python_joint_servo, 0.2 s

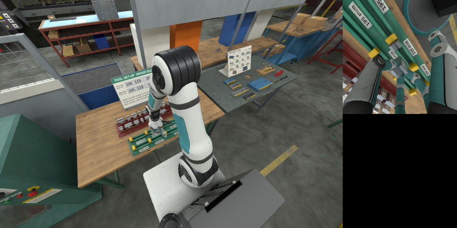R joints -4 22 132 0 26 -85, 443 31 120, 0 0 -100, 1 100 0, 20, tips 0 -19 146, 89 -29 145, 9 15 144, -9 15 145, -90 -29 145. Torso joints 806. Camera 7 151 877, 54 -30 -79, -49 -87 0
arm.servo_j([-0.077, 0.386, 2.298, -0.001, 0.452, -1.483])
arm.gripper.move(0.020)
arm.move_thumb(0.000, -0.019, 0.146)
arm.move_index(0.089, -0.029, 0.145)
arm.move_middle(0.009, 0.015, 0.144)
arm.move_ring(-0.009, 0.015, 0.145)
arm.move_little(-0.090, -0.029, 0.145)
torso.move(0.806)

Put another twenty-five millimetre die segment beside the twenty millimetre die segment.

arm.servo_j([-0.095, 0.376, 2.326, 0.006, 0.440, -1.471])
arm.gripper.move(0.006)
arm.move_thumb(0.000, 0.011, 0.124)
arm.move_middle(0.002, -0.007, 0.129)
arm.move_ring(-0.001, -0.009, 0.129)
arm.move_little(-0.090, -0.030, 0.145)
